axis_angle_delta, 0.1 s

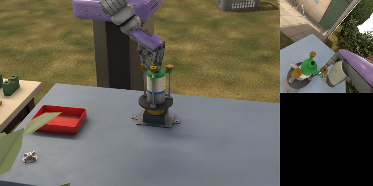R 606 409 1022, 0 0 -100, -11 99 0, 1, tips 16 33 122, 15 66 123, 7 32 70, -8 29 64, -17 31 56. Base. Camera 1735 777 1561, -83 -30 -47, -33 94 -2

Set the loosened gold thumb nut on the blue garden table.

position: 0.7 0.1 1.1; rotation: 0.06 -0.67 0.74 0.2; gripper: 0.0; thumb: 0.3 1.8 -0.7; index: 0.2 -1.8 -0.4; middle: 0.0 0.0 -0.1; ring: 0.0 0.0 -0.1; little: 0.0 0.0 0.1
base: 0.0 0.0 0.0
